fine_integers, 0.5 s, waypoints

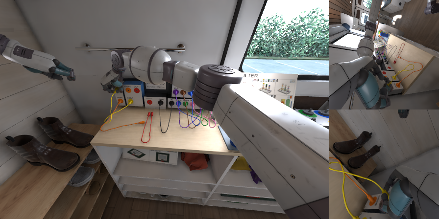R 908 312 133, 39 -3 -92, 3 100 -1, 0, tips 26 44 133, 27 72 134, 9 55 79. L 745 437 282, 64 -5 -76, 8 100 0, 13, tips 24 -35 133, 26 -82 135, 9 -54 93. Base. Head 0 35. Camera 263 0 455, 81 0 -58, 0 -100 0
90776,31207,13333,379,27442,-290,0,2598,4446,13255,2712,7239,13430,896,5536,7914,74475,43662,28182,981,24375,-309,1325,2408,-3451,13296,2573,-8234,13535,883,-5398,9258,0,0,0,-17,6194

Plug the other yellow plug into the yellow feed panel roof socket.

90140,31151,13296,398,27437,-292,0,2695,6175,12485,3107,5397,12296,896,5636,7614,74529,43663,28135,981,24382,-310,1333,2469,-3474,13307,2562,-8183,13516,885,-5401,9230,1,7,1,-13,6196
